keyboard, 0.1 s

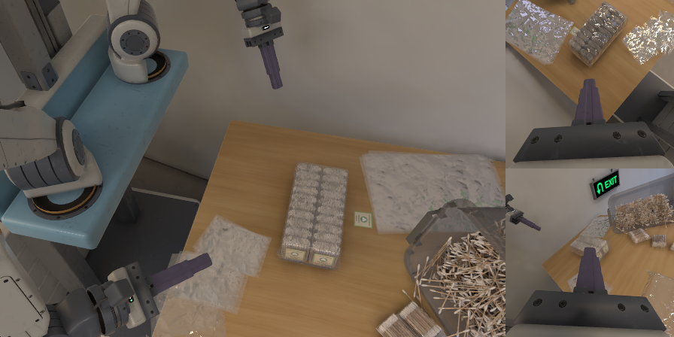R -81 606 300, 78 27 57, 44 42 -80, 0. L 56 625 765, 29 86 -43, -84 1 -54, 0. Camera 876, 0 78 63, 100 0 0

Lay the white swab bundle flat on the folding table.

R> d18 f13 w10 k1 e1 j2 L> d11 f12 s6 k2 q2 j2
